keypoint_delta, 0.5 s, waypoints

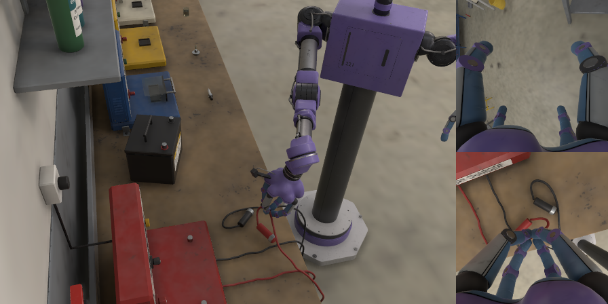R 175 1227 981, -29 96 0, 73 22 65, 7, tips 0 -11 180, 10 -1 179, 1 15 181, -17 3 179. L 834 970 1069, -2 81 -59, -95 18 27, 195, tips 0 110 179, 110 0 179, 0 -110 179, -110 0 179. Camera 1355, 2 70 71, 100 -3 0

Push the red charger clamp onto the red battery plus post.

R500504503511503516505499504t500515492i481501488m499477486r519498489 L500500500
